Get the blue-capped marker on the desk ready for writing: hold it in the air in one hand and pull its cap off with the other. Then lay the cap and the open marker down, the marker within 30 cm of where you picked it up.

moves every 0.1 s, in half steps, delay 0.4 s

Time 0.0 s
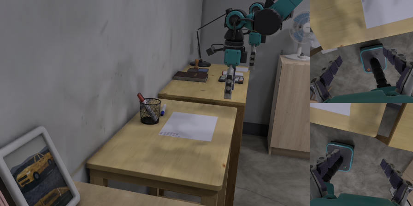C518 R615577640500600500528500596116e680448600 L568581542500600500528500596116e642455511

R502496498 L502496498
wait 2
Re502508498 Le502508500
Re506512496 Le504512498
Re510516493 Le508516495
Re511518491 Le512518495
Re515520491 Le514520495
R502494500e517524489 Le516522493
Re519526487 Le518526493
Re521530487 Le519528491
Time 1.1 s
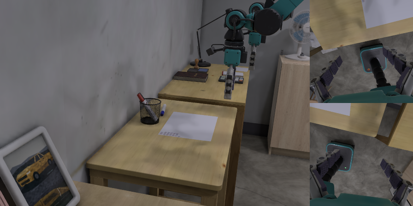C518 R615577640500600500528500596116e681449599 L569581541500600500528500596116e643456511

R502496498e523534484 Le521532491
Re525538484 Le523534490
Re525540484 Le523538490
Re525542484 Le525538490
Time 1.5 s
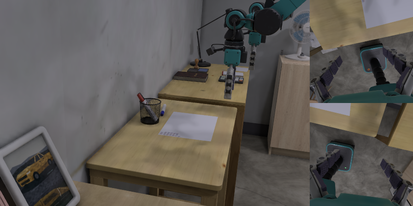C518 R615576641500600500528500596116e685453597 L568581541500600500528500596116e647460509

Re525542484 Le523540490
Re523544484 Le523540490
Re523544484 L502496500e521542491
Re521546487 Le521542491
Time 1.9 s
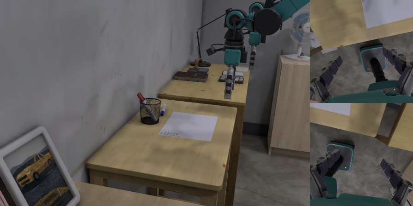C518 R615576641500600500528500596116e688458595 L569581541500600500528500596116e650464508

Re521546487 Le519544491
Re519548487 Le519544491
Re519548489 Le518546493
Re517550489 Le518546493
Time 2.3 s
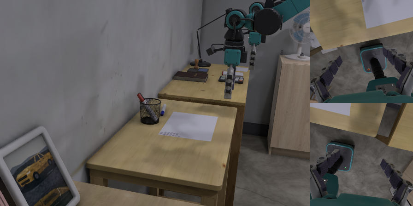C518 R615576641500600500528500596116e694466591 L568581542500600500528500596116e655472506

Re517550489 Le516548493
Re515550489 Le516548493
Re513550491 L502498498e514548493
R502498498e513550491 Le514548495
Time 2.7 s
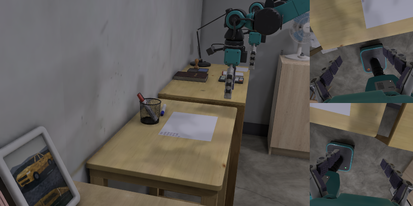C518 R615576641500600500528500596116e697472589 L569581542500600500528500596116e658477505

Re510546493 Le510544495
Re508540495 Le508538495
Re504532498 L500498498e504530498
Re502524498 Le502524498
